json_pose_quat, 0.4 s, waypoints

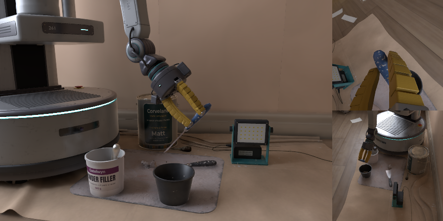R 629 141 236, 69 17 -70, 18 -98 -6, 37. Camera 1031 -414 402, -66 72 -21, 73 68 -1
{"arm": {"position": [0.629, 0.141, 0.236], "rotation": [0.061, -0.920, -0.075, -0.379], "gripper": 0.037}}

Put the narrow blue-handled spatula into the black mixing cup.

{"arm": {"position": [0.677, 0.106, 0.227], "rotation": [0.045, -0.894, -0.065, -0.442], "gripper": 0.027}}
